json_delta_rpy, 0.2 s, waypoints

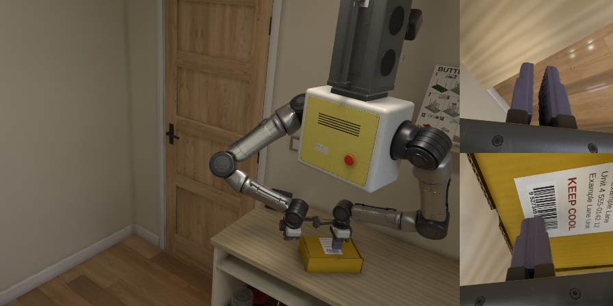R 156 63 109, 0 0 -100, 61 79 0, 0. L -44 170 181, 26 33 -91, -56 -71 -42, 10. Base. Camera -1137 -660 1076, 62 69 -38, 76 -65 6

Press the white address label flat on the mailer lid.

{"right": {"position": {"x": 38.4, "y": -26.0, "z": 30.0}, "rotation": {"roll": -0.4, "pitch": 0.3, "yaw": -0.5}, "grip": 0.43}, "left": {"grip": 0.53}, "base": {"forward": -0.1, "left": 0.0, "turn_left": 0.0}}
